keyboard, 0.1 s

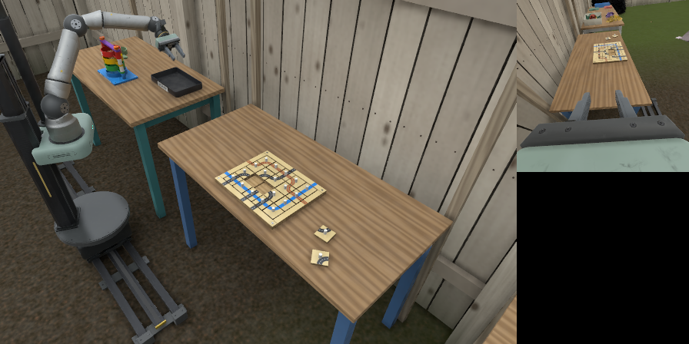R -397 707 1735, 58 47 -67, -76 0 -65, 46. Base. Camera 1809, 0 64 77, 100 0 0

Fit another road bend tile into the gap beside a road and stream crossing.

B 8 -15 0.0
